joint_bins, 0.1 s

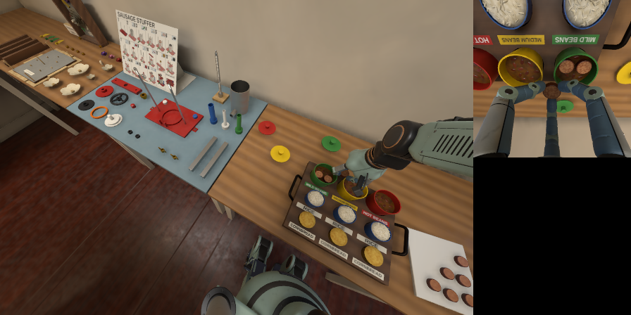R joints -4 4 122 -3 32 -53, 408 24 108, 20 -1 -98, 50 86 9, 25, tips 0 -21 146, 17 10 146, -18 10 146. Torso joints 203. Base. Camera 33 243 613, 42 24 -88, 50 -87 0

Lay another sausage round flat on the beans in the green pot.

121 129 126 121 128 140 18 128 128 128 128 128 128 128 128 128 128 128 128 128
